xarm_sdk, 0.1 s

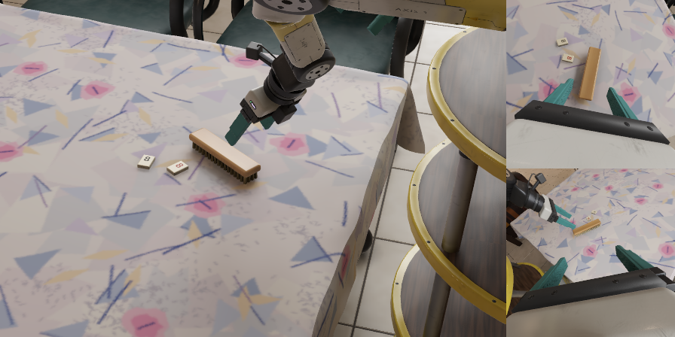R 458 -405 769, 52 53 -68, 70 -72 -3, 110. L 609 -136 633, 44 -28 -85, -55 -84 0, 77. Camera 276 1169 1532, 19 -78 -59, -97 -26 3
right.set_servo_cartesian([457.6, -405.0, 769.3, -177.9, -47.4, 42.6])
right.set_gripper_position(850)
left.set_servo_cartesian([608.8, -136.3, 633.4, -179.7, -31.6, -33.2])
left.set_gripper_position(596)

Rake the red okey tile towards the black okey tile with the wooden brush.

right.set_servo_cartesian([457.6, -405.0, 769.3, -178.0, -47.4, 42.7])
left.set_servo_cartesian([597.9, -131.2, 655.6, -179.8, -31.4, -33.2])
